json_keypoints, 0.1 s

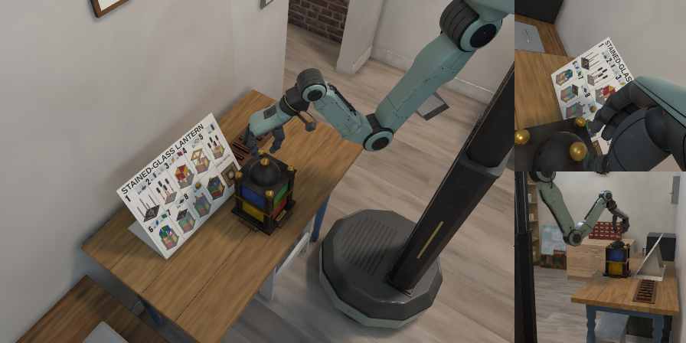R 438 408 312, 1 -1 -100, 77 64 0, 31, tips 19 31 148, 31 81 150, 8 81 149, -13 49 80. Base. Camera -16 1113 1285, 34 -51 -79, -82 -57 1
{"arm": {"points": [437.6, 408.2, 431.8, 418.8, 391.6, 311.8, 457.8, 423.7, 311.9], "thumb": [19.2, 31.4, 148.3], "index": [30.7, 80.8, 149.9], "middle": [8.4, 81.2, 149.3], "ring": [-13.3, 48.7, 79.9]}, "base": [0.0, 0.0, 0.000]}

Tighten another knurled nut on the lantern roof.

{"arm": {"points": [421.9, 425.6, 425.7, 404.1, 406.3, 305.8, 438.3, 444.2, 305.5], "thumb": [19.1, 31.4, 148.3], "index": [30.7, 80.2, 149.7], "middle": [8.2, 81.3, 149.3], "ring": [-13.3, 48.7, 79.5]}}
